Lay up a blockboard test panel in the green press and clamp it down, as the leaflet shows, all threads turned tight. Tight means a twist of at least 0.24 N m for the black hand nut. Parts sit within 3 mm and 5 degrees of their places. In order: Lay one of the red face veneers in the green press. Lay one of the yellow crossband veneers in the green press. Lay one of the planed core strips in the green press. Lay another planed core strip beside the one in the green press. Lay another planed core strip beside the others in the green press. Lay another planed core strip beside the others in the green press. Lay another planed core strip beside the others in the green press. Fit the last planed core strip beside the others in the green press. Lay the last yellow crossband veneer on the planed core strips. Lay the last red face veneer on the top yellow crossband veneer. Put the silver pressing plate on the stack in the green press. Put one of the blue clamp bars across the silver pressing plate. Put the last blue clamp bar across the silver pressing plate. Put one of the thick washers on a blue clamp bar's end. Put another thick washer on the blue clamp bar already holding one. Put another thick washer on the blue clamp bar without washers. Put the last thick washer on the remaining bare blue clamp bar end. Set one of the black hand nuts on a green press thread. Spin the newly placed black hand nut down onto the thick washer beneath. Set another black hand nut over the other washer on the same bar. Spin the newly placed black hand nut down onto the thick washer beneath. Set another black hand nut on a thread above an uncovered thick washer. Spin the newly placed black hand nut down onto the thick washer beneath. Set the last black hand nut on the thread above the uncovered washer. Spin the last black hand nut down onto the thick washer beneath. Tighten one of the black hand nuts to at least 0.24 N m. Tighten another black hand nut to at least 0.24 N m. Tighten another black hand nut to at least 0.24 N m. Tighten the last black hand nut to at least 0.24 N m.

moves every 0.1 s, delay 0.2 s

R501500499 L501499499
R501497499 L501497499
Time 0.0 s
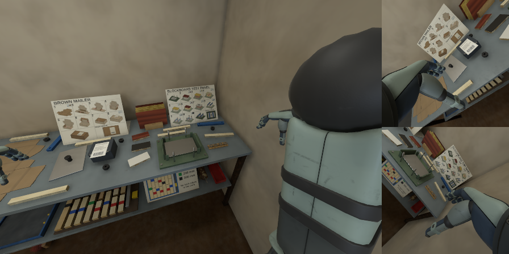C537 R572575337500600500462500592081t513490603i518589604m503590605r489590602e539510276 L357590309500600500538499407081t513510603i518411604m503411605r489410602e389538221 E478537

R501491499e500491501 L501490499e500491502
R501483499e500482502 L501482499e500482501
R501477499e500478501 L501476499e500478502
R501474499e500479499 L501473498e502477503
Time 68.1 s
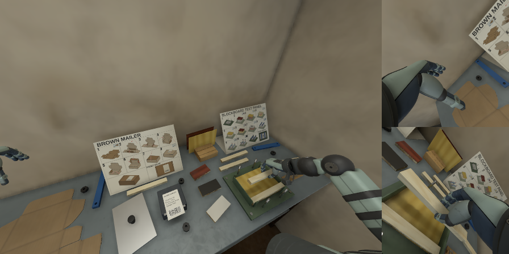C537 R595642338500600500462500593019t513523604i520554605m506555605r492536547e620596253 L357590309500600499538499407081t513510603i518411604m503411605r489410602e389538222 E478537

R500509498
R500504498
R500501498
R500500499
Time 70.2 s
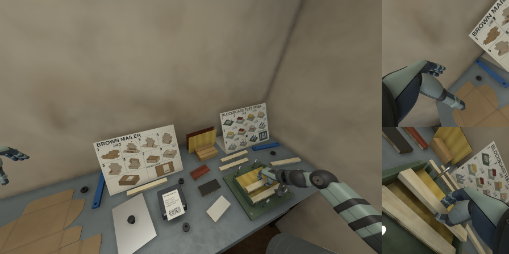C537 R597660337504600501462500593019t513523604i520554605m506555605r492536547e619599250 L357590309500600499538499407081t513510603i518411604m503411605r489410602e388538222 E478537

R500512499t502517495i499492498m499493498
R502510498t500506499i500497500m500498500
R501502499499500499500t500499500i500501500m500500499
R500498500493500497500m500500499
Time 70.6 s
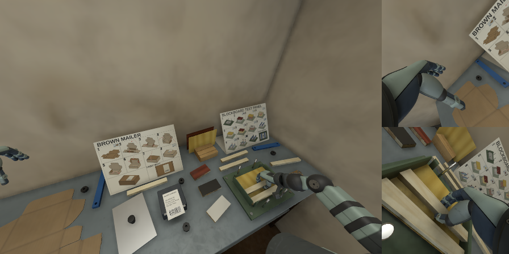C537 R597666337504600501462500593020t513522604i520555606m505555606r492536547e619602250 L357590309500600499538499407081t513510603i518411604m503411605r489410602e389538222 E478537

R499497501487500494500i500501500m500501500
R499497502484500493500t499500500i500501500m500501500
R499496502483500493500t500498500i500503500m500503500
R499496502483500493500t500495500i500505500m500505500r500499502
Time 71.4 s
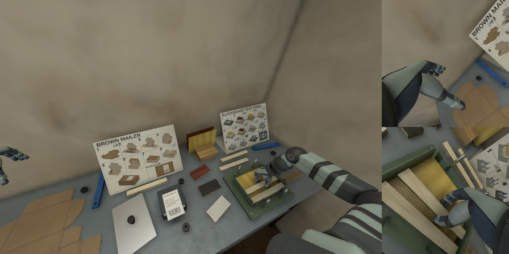C537 R597664338519592465466540585032t513516605i521561606m506561606r492534550e617585275 L357590309500600499538499407081t513510603i518411604m503411605r489410602e389538221 E478537

R504499489
R503500490
R503499492
R501498497
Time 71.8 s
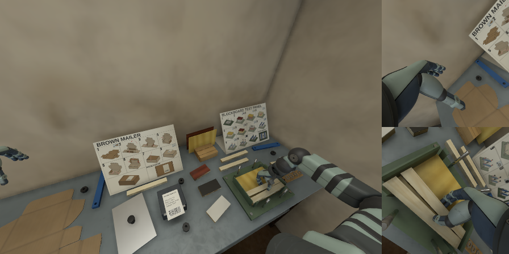C537 R599664334519591464466540585032t513517605i521562606m506561606r492534555e618587273 L357589309500600500538499407081t513510603i518411604m503411605r489410602e388538221 E478537

R498497501
R498497502
hold
hold
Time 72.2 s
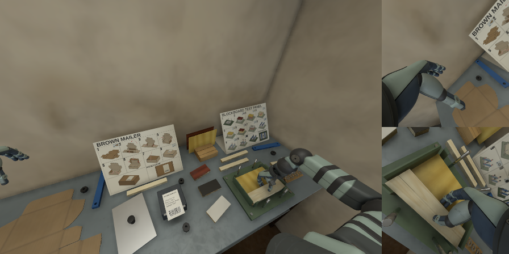C537 R599663333519591464466541585032t513517605i521562606m506562606r492534555e618588272 L357590309500600499538499407081t513510603i518411604m503411605r489410602e389538221 E478537

hold
R500487498
R497476498t499499500i499500500m500501500
R484475499501500500500i499501500
R470478500502500500500
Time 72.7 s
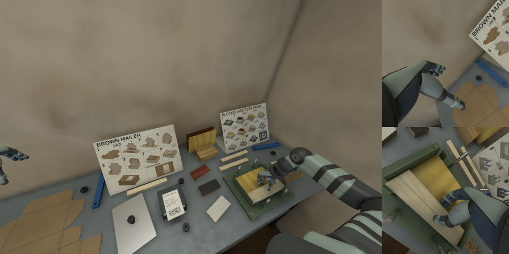C537 R599661333519591464466540585032t513517605i521562606m506561606r492534555e618588272 L357590309500600499538499407081t513510603i518411604m503411605r489410602e388538221 E478537

R458484501502500501500t500499500
R450492501502500501500
R447496501502500501500
R446498501503500502500
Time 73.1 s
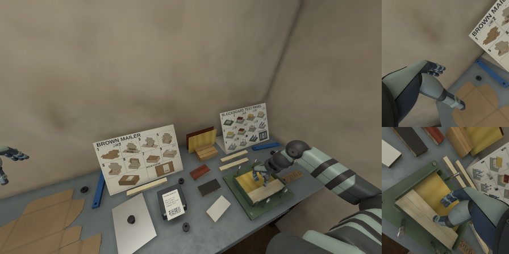C537 R587652334518592467466538586034t512516605i520563606m506562606r492534555e617585275 L357590309500600499538499407081t513510603i518411604m503411605r489410602e388538222 E478537

R447498501503500502500
R448498500503500502500
R447498500504500502500
R447498501504500502500
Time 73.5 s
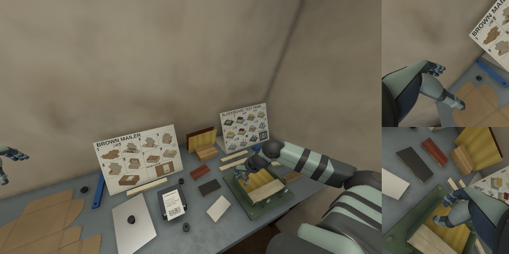C537 R563651335517594471465533587034t512516605i520563606m506562606r492534555e612576287 L357590309500600499538499407081t513510603i518411604m503411605r489410602e389538221 E478537

R447498502504500503500
R447498502504500503500
R447499501504500502500
R446499501505500502500
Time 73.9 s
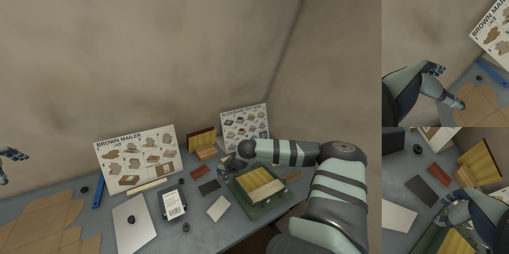C537 R539651336514596476463527589034t512516605i520563606m506562606r492534555e597566303 L358590309500600499538499407081t513510603i518411604m503411605r489410602e389538221 E478537

R447498501505500503500
R447498501504500503500
R447498502504500503500e448498515
R447498502505500502500e448503512
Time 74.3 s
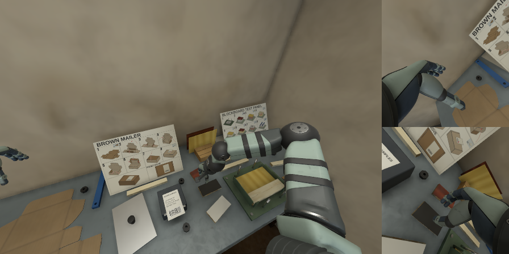C537 R515650337510598483462520590034t512516605i520563606m506562606r492534555e576560316 L358590309500600499538499407081t513510603i518411604m503411605r489410602e389538221 E478537

R448498502505500502500
R448498501504500502500
R448498501504500503500
R448498502504500503500
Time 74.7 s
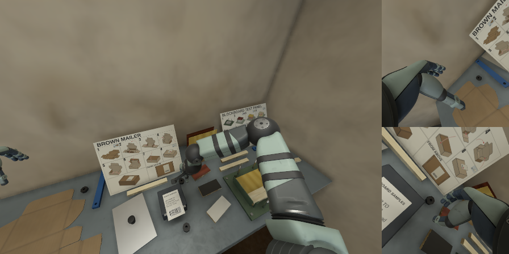C537 R491650338507599489462513591034t512516605i520563606m506562606r492534555e552561321 L358590309500600499538499407081t513510603i518411604m503411605r489410602e389538221 E478537

R448498502504500502500
R448499502504500502500
R449504502503500502500e455516487
R453510501503500502500e458523486
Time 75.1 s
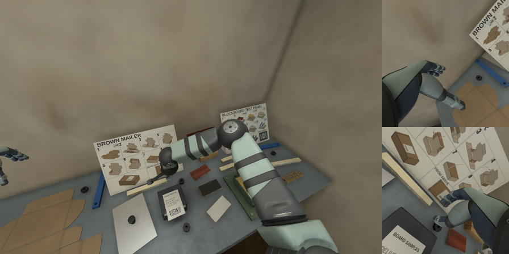C537 R466650339504600494462507592034t512516605i520563606m506562606r492534555e530562319 L358590309500600499538499407081t513510603i518411604m503411605r489410602e389538221 E478537

R464520501503500502500e466524486
R475527501503499502500e473526488
R487525501
R496517500
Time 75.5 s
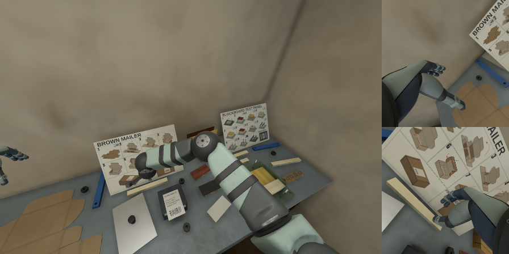C537 R446655340502600498462503592034t512516605i520563606m506562606r492534555e512570313 L358590309500600500538499407081t513510603i518411604m503411605r489410602e390538221 E478537

R501510500501500501500
R502505499
hold
R501500499
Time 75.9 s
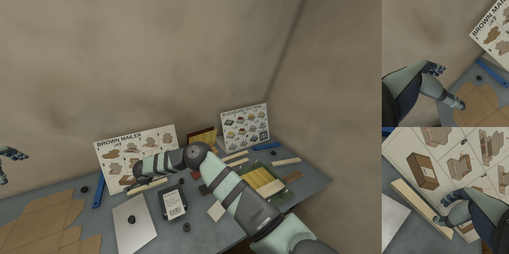C537 R442663341501600500461500592034t512516605i520563606m506562606r492534555e508576310 L358589309500600499538499407081t513510603i518411604m503411605r489410602e390538221 E478537

hold
hold
hold
hold
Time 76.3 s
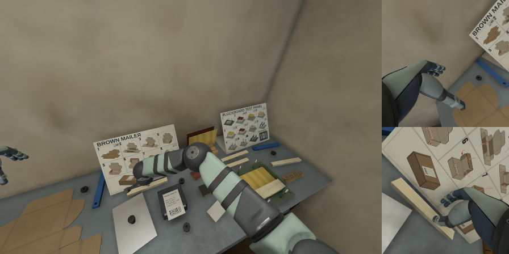C537 R442664341500600500461500592034t512516605i520563606m506562606r492534555e508577310 L358590309500600499538499407081t513510603i518411604m503411605r489410602e390538221 E478537

R503499500
R504499500
hold
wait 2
R500512497
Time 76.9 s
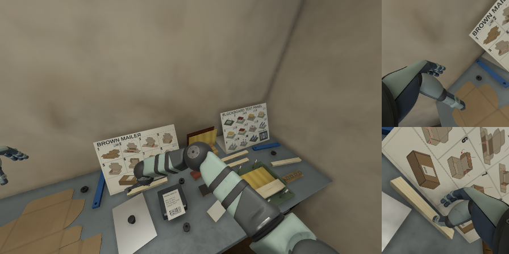C537 R442664341500600500461500592034t512516605i520563606m506562606r492534555e508577311 L358589309500600499538499407081t513510603i518411604m503411605r489410602e390538221 E478537

R499523495
R499524495
R500518498501500501500
R501510499
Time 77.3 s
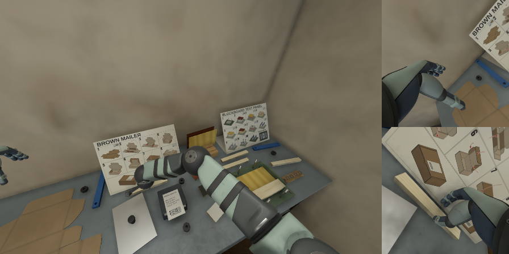C537 R442670340500600500461500592034t512516605i520563606m506562606r492534555e506580310 L358589309500600499538499407081t513510603i518411604m503411605r489410602e390538221 E478537

hold
Rm500502500
Rt500503500i500497500m500498500
Rt500506500i500493500m500495500
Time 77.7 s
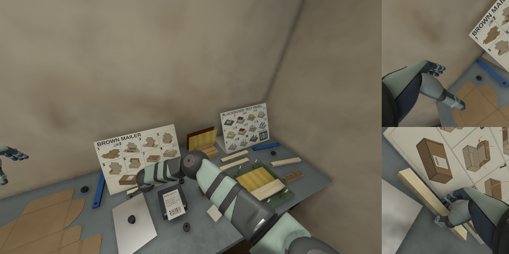C537 R441674340500600501461499592033t512516605i520563606m506561605r492534555e505584309 L358589309500600500538499407081t513510603i518411604m503411605r489410602e390538221 E478537

Rt500509500i500493500m500492500
Rt500505500i500493500m500495500
Rt500501500m500499500
Rt501508497i500495498m500497498
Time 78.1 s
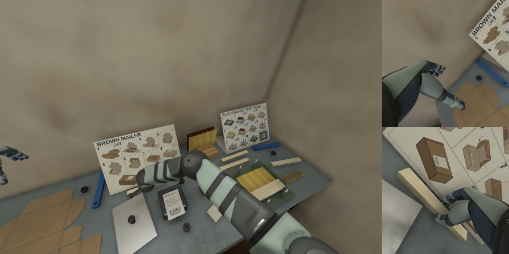C537 R441675340500600501461499592023t513521605i520557606m506556606r492534555e506584309 L358590309500600499538499407081t513510603i518411604m503411605r489410602e390538221 E478537

Rt502517495i499492497m499493497r500500497
Rt502523492i499490496m499491496
Rt502521493
Rt502521493i498489496m500490496r500500498
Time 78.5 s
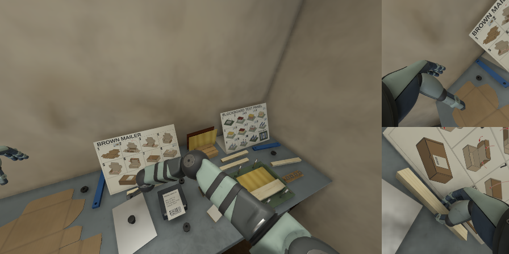C537 R441674340500600501461499592020t513522604i520555605m505555605r492534554e506584309 L358589309500600499538499407081t513510603i518411604m503411605r489410602e390538221 E478537

Rr500500498
Ri498489497r500500498
hold
R502497499r500500498
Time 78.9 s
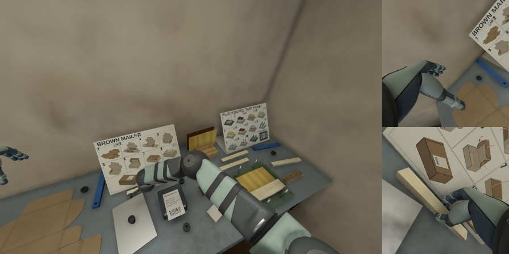C537 R441675339500600501461499592020t512523604i519555605m506555605r492534551e506584309 L358590309500600499538499407081t513510603i518411604m503411605r489410602e390538221 E478537

R502487499
R502475499
R505462499r500501498
R509454499
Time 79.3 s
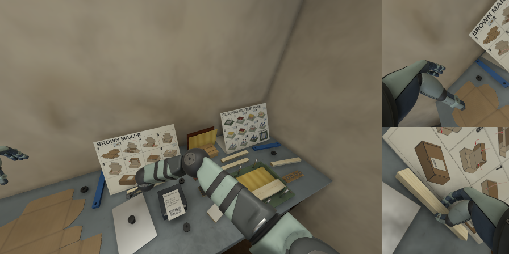C537 R442671339500600501461499592020t512523604i519555605m506555605r492534549e506582309 L358590309500600499538499407081t513510603i518411604m503411605r489410602e390538221 E478537

R518456499e520471510
R529464500
R540475500r500501500
R548484500499501499500
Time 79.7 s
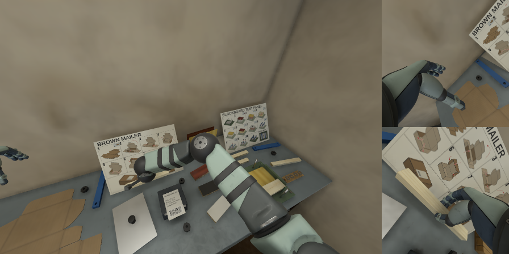C537 R447653340499600501461499592020t512523604i519555605m506555605r492535547e513569313 L358590309501600500538499407081t513510603i518411604m503411605r489410602e390538221 E478537

R552491500
R553496500e547494511
R553498500
R553498500
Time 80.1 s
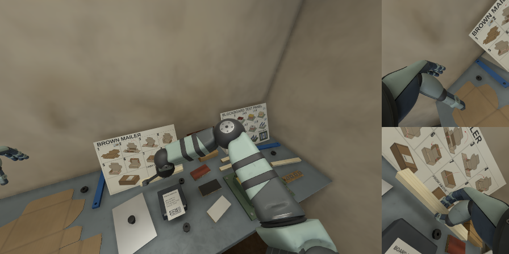C537 R468646340500600501462499592020t512523604i519555605m506555605r492536547e530560318 L358590309500600499538499407081t513510603i518411604m503411605r489410602e389538221 E478537

R553498500
R554497500
R554497500
R553497500e560507487
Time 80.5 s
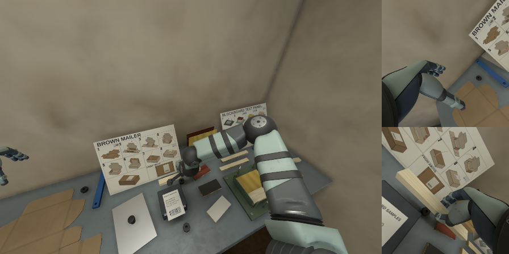C537 R491646340500600501462499592020t512523604i519555605m506555605r492536547e552558320 L358590309500600499538499407081t513510603i518411604m503411605r489410602e389538221 E478537

R553497501
R553498500499500501500
R552498500
R552497500
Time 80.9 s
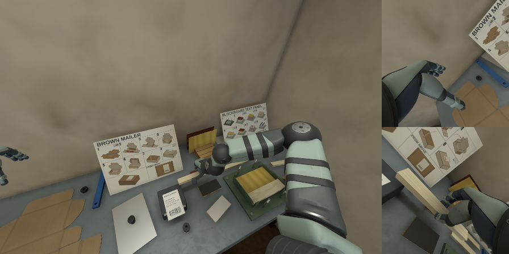C537 R514644341500600501462499592020t512523604i519555605m506555605r492536547e579560314 L358590309500600499538499407081t513510603i518411604m503411605r489410602e389538221 E478537

R552497500
R552497500
R552497500500501500500
R552497500
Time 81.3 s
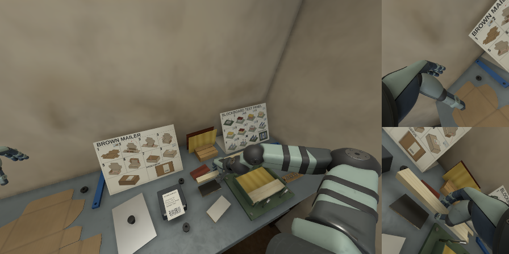C537 R537644341500600500462500593020t512523604i519555605m506555605r492536547e604569297 L358590309500600499538499407081t513510603i518411604m503411605r489410602e389538221 E478537

R551498500500500500500e519536455
R551498500e513530459
R552497500501500500500e507523464
R552497501e504518470
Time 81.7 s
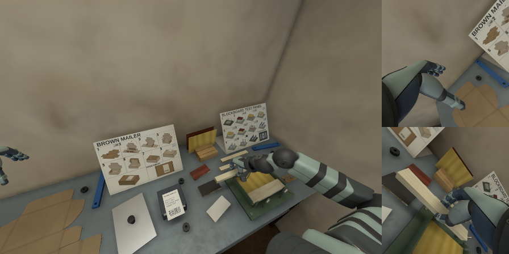C537 R560643342500600500463500593020t512523604i519555605m506555605r492536547e617586275 L357590309500600499538499407081t513510603i518411604m503411605r489410602e388538221 E478537

R552499501e501514479
R550501500
R543507500
R534513500
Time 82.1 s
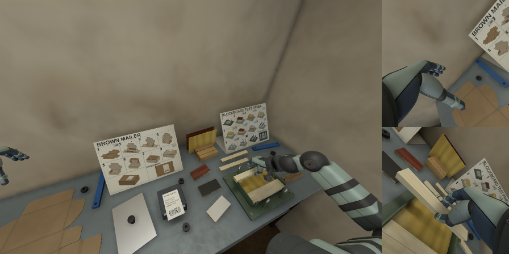C537 R584642343500600500463499593020t512523604i519555605m506555605r492536547e619596261 L357590309500600499538499407081t513510603i518411604m503411605r489410602e388538222 E478537

R520512500
R508509499
R502505499
R500502499
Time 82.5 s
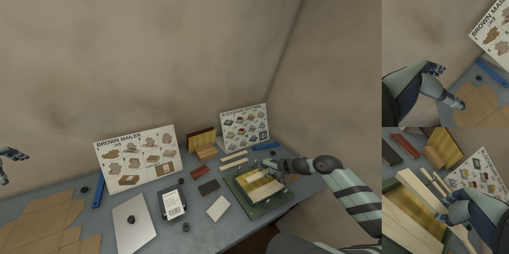C537 R596647343500600500463500593020t512523604i519555605m506555605r492536547e619598257 L357590309500600499538499407081t513510603i518411604m503411605r489410602e388538222 E478537

hold
hold
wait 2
R499499499
R498499499
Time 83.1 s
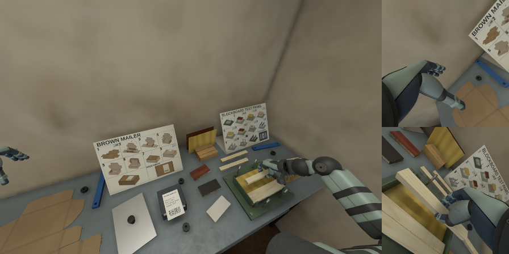C537 R597649343500600500463500593020t512523604i519555605m506555605r492536547e619598256 L357590309500600499538499407081t513510603i518411604m503411605r489410602e388538222 E478537

R497499498
hold
R500499499
hold
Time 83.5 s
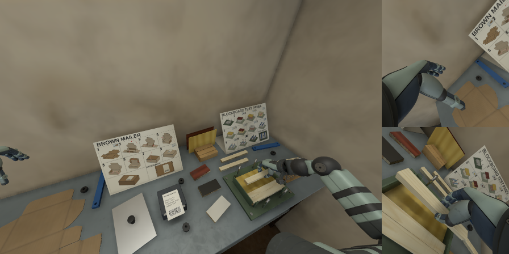C537 R596649343500600500463500593020t512523604i519555605m506555605r492536547e619598256 L357590309500600499538499407081t513510603i518411604m503411605r489410602e388538222 E478537

R500500499
R499509499
R499520500
R499525500
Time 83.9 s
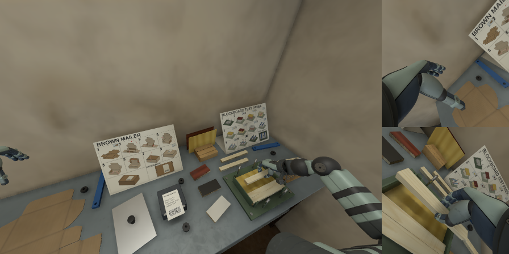C537 R596649343500600500463500593020t512523604i519555605m506555605r492536547e619598256 L357590309500600499538499407081t513510603i518411604m503411605r489410602e388538222 E478537

R499524500
R499519500501500500500
R500514499
R500512498
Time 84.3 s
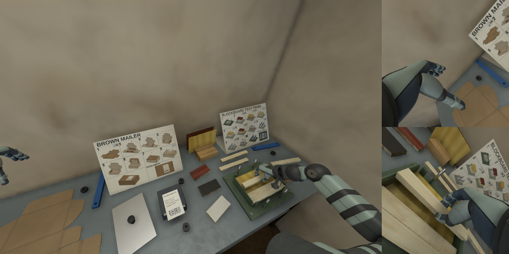C537 R595660343500600500463500593020t512523604i519555605m506555605r492536547e619599256 L357590309500600499538499407081t513510603i518411604m503411605r489410602e388538221 E478537

R500512498t502518494i499491497m499492497
R500508498t501508498i500496499m500497499e498505501
Rt500499500i500501500m501500500
R500499499494500498500m500501500
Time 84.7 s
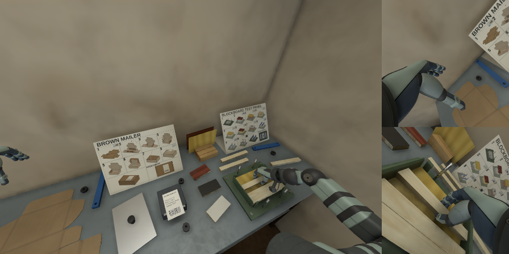C537 R595666343500600500463500593020t512523604i519555605m505555605r492536547e618600256 L357590309500600499538499407081t513510603i518411604m503411605r489410602e389538222 E478537

R499498501487500495500m500501500
R498496503484500493500t500499500i500501500m500501500
R499496503483501492500t500498500i500502500m500502500
R499496502483501493500t500496500i500504500m500504500
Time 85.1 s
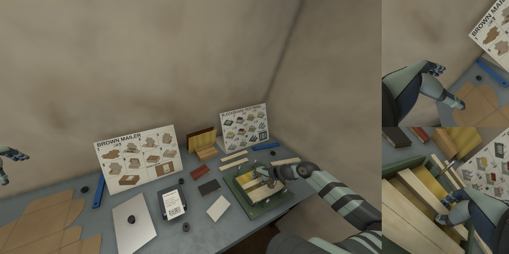C537 R595666343503600491463510592023t512521604i520556606m506557605r492536547e618597263 L357590309500600500538499407081t513510603i518411604m503411605r489410602e388539222 E478537

R499495501484500493500
R501496497489500495500t500498500i500503500m500502500r500499503
R503498492r500499504
R504499488r500499504
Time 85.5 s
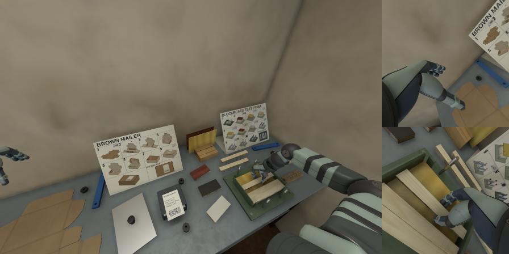C537 R595664344515592465466539586031t512517604i520560606m506561605r492536547e615582281 L357590309500600499538499407081t513510603i518411604m503411605r489410602e388538221 E478537

R504499488r500499504
R504499490r500499503
R503499491
R501498496
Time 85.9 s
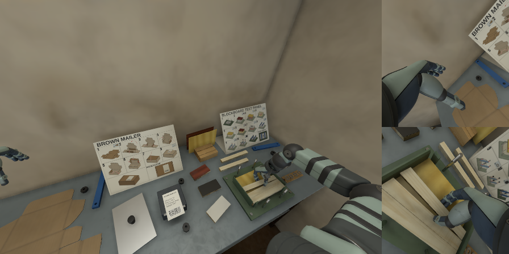C537 R597664340515592463467540585032t512517604i520561606m506561605r492535552e615584280 L357590309500600500538499407081t513510603i518411604m503411605r489410602e388538221 E478537

R499497500t500501500
R499497501m499499500
hold
R500499499r500500501
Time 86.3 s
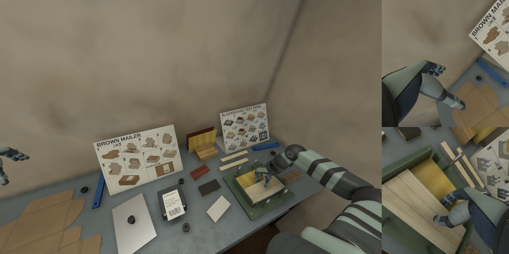C537 R597664339515592463467540585032t512517604i520562606m506561605r492534554e616585278 L357590309500600499538499407081t513510603i518411604m503411605r489410602e389538221 E478537

hold
Rm500501500r500500501
R500491499r500500501
R499481500t500499500
R494477506503500501500t500498500i500501500m500501500
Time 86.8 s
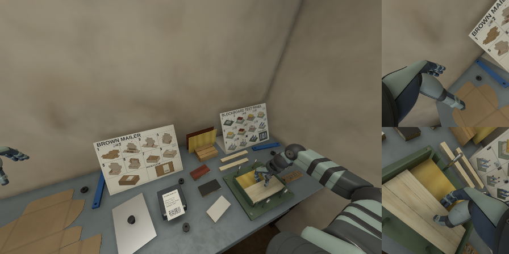C537 R597663339515591463467540585031t512518604i520562606m505561605r492534555e616585278 L357590309500600499538499407081t513510603i518411604m503411605r489410602e388538221 E478537

R489478515505500502500
R483485527507500503500
R478494536510500504500
R475500539512500505500
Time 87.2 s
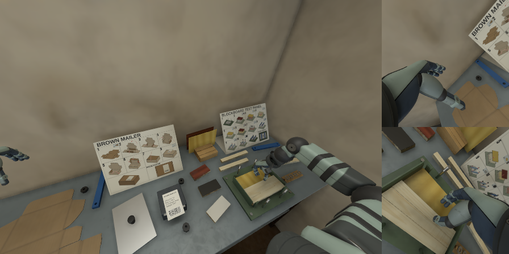C537 R594654345513594468466535587034t512516604i520562606m505562605r492534555e616584279 L357590309500600499538499407081t513510603i518411604m503411605r489410602e388538222 E478537

R475502540513501505500
R476505540513501505500
R476508539512500505500
R479513533510500505500
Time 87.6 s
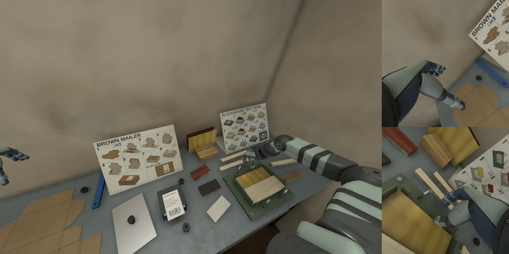C537 R583655363507599485465517592034t512516604i520563606m505562605r492534555e611576287 L357590309500600499538499407081t513510603i518411604m503411605r489410602e389538221 E478537

R484517524508500504500
R490515514506500502500
R496510505504500501500
R500506500
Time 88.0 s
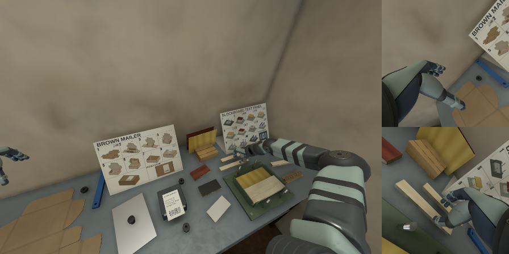C537 R574661377500600497464503593034t512516604i520563606m505562605r492534555e603573298 L358590309500600499538499407081t513510603i518411604m503411605r489410602e389538221 E478537

R501503499
R500501499
hold
hold
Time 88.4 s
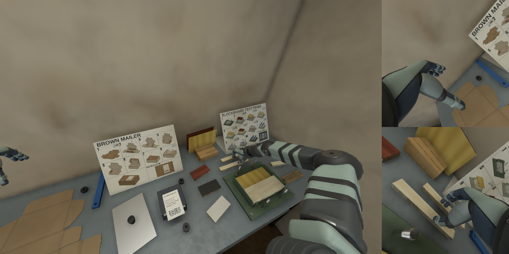C537 R574664378500600500464500593034t512516604i520563606m505562605r492534555e602575300 L357590309500600500538499407081t513510603i518411604m503411605r489410602e388538221 E478537

hold
hold
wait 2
R501499498
hold
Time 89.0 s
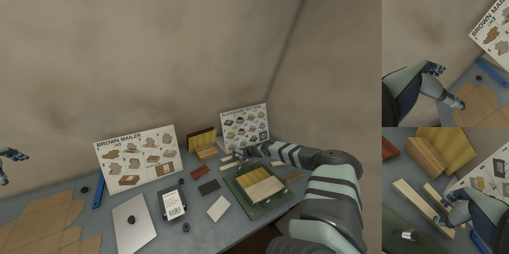C537 R574664378500600500464500593034t512516604i520563606m505562605r492534555e602575300 L358590309500600499538499407081t513510603i518411604m503411605r489410602e389538221 E478537

hold
hold
R499511498
R499524497501499500500
R500525497
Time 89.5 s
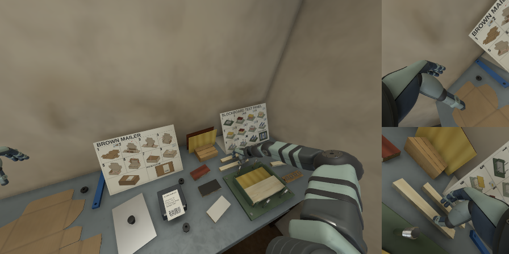C537 R574664378500600500464500593034t512516604i520563606m505562605r492534555e602575300 L358590309500600499538499407081t513510603i518411604m503411605r489410602e389538221 E478537

R500519498
R500510499
R500502499500500500500
hold
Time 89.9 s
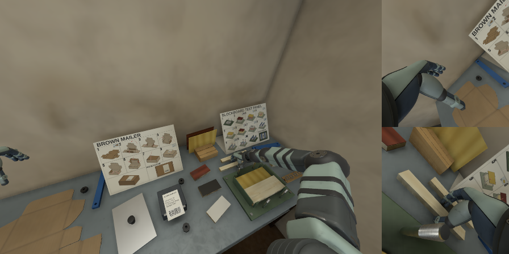C537 R574674377500600500463500593034t512516604i520563606m505562605r492534555e599578303 L357590309500600499538499407081t513510603i518411604m503411605r489410602e389538221 E478537

Rt501502500i500497500m500498500
Rt501506500i500494500m500495500
Rt500509500i500491500m500492500
Rt500510500m500495500
